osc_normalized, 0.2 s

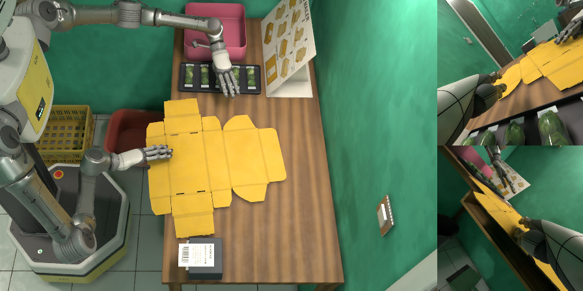R 420 -3 760, 43 5 -90, 81 42 41, 37, tips 31 107 98, 29 155 104, 5 165 110, -19 157 105. L 688 342 829, 12 -34 -93, -32 87 -36, 39, tips 30 -104 101, 29 -155 105, 5 -165 110, -19 -156 105. Base. Camera 668 -899 2418, 1 52 -85, 100 4 4

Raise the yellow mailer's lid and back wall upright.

[0.037, 0.001, -0.055, 0.007, -0.174, -0.005, 0.24, 0.000, 0.000, 0.000, 0.000, 0.000, 0.000, 0.000, 0.000, 0.000, 0.000, 0.000, 0.000, 0.000, 0.000, 0.000, 0.000, 0.000, 0.000, 0.23, 0.000, 0.000, 0.000, 0.000, 0.000, 0.000, 0.000, 0.000, 0.000, 0.000, 0.000, 0.000, 0.000, 0.000, 0.000]
